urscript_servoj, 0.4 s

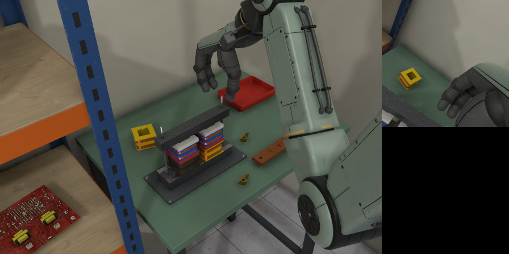R joints 13 16 122 14 -103 -17, 593 -51 1016, 0 0 -100, 98 19 0, 42, tips 19 25 148, 31 87 150, 8 86 150, -13 49 80. Torso joints 684. Base. Camera 2 288 1440, 72 -33 -61, -45 -89 -6
servoj([0.2309, 0.2800, 2.1273, 0.2522, -1.7972, -0.2885])
rq_move(161)
set_thumb([0.019, 0.025, 0.148])
set_index([0.031, 0.087, 0.150])
set_middle([0.008, 0.086, 0.150])
set_ring([-0.013, 0.049, 0.080])
set_torso([0.684])
set_base([0.000, 0.000, 0.0000])

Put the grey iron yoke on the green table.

servoj([0.0948, 0.2253, 2.0717, 0.1736, -1.6676, -0.2134])
rq_move(162)
set_base([0.000, 0.000, 0.0004])
